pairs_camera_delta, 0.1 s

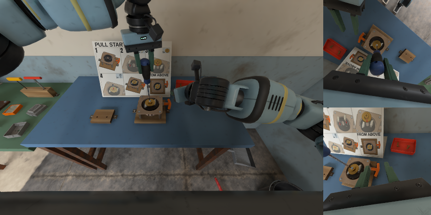R 71 -71 475, -28 -16 95, 94 -27 23, 40. L -59 -144 398, 0 64 77, -94 27 -23, 33. Base. Head 0 50. Camera 473, 0 -64 -76

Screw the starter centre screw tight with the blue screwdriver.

R: position x=+0 y=+0 z=+0 | L: position x=+2 y=-1 z=+1 rotation rx=+0.0 ry=-18.0 rz=-22.1 grip=-9 | base forward=+0 left=+0 turn_left=+0.0
